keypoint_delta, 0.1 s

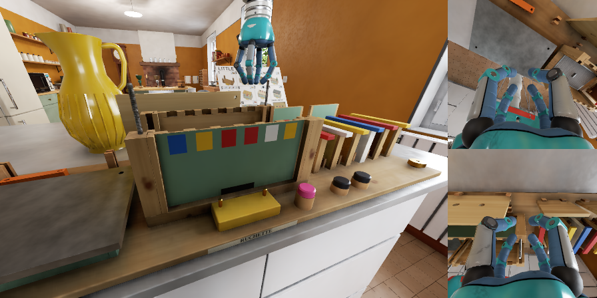R 79 6 462, 1 100 -2, 91 -2 -42, 32, tips 0 -23 123, 23 0 123, 0 23 123, -23 0 123. L -258 -51 175, -1 100 1, -7 -1 100, 30, tips 0 22 123, 22 0 123, 0 -22 123, -22 0 123. Base. Head -17 24. Camera 209, 0 41 91, 100 0 0

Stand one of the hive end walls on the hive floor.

R559507515502500501494502505t500500500i500500500m500500500r499500500 L500500500500500504500500495t500501500i500500500m500500500r500500500 B500500500 E501500
